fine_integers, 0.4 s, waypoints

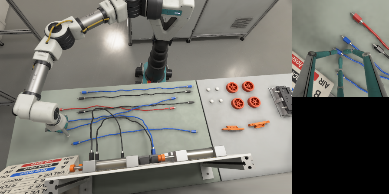R 666 -521 23, 6 -16 -98, -34 92 -18, 24, tips 0 -18 199, 16 9 200, -16 9 199. Base. Camera 797 -125 904, -38 3 -93, -6 100 6
66632,-52071,2292,-5431,30483,-2692,2386,0,-1838,19901,1609,881,19955,-1572,929,19940,0,0,0

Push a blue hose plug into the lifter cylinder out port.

66662,-52416,1501,-5442,30495,-2688,2475,0,-1867,19922,1634,906,19953,-1623,971,19955,0,1,0
